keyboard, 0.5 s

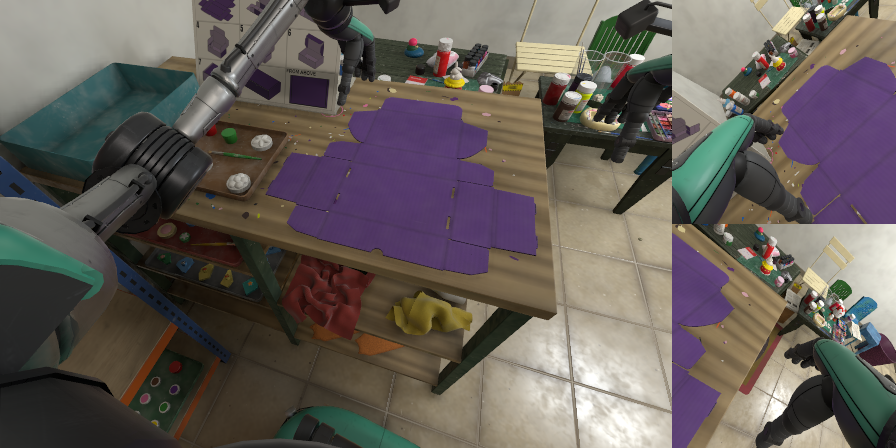R 410 326 408, -4 100 -8, 34 9 93, 96, tips 15 -12 123, 21 106 124, 4 106 125, -13 107 122, -28 104 102. L 21 325 586, -5 100 -8, -49 -9 -87, 96, tips 15 12 123, 21 -106 124, 4 -106 125, -13 -107 122, -28 -104 102. Base. Head 25 45. Camera 1273, -5 79 61, 100 6 0

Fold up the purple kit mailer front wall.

B -66 12 5.8
